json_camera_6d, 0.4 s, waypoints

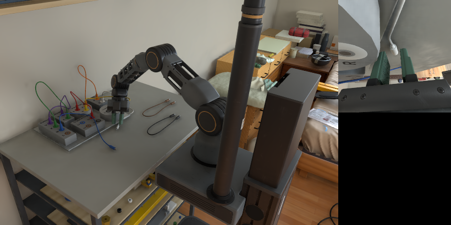R -247 44 1369, -8 100 2, 100 8 -4, 23. Base. Camera 772, 4 -86 -50
{"arm": {"position": [-0.247, 0.044, 1.369], "rotation": [0.042, -0.012, 0.999, 0.996, 0.078, -0.041], "gripper": 0.023}, "base": [0.000, 0.000, 0.000]}

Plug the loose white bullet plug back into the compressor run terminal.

{"arm": {"position": [-0.249, 0.058, 1.375], "rotation": [0.042, -0.012, 0.999, 0.996, 0.078, -0.041], "gripper": 0.023}, "base": [0.000, 0.000, 0.000]}
